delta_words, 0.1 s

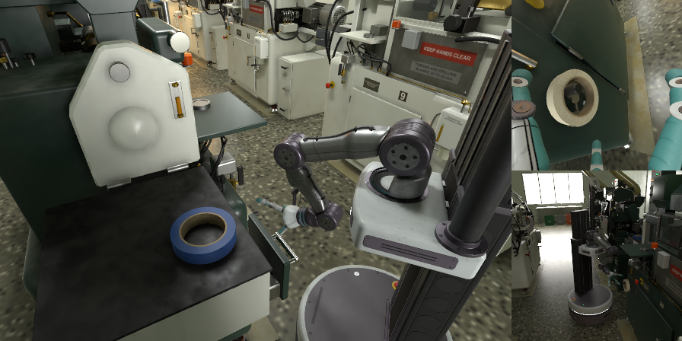R 38 730 780, -76 43 48, 50 87 1, 119, tips 0 -85 114, 75 44 111, -70 40 117. Camera 1287, -1 57 82, 100 2 0

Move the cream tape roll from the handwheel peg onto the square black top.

R left 6 down 3 away 3 tipaway 0t500500499i500500500
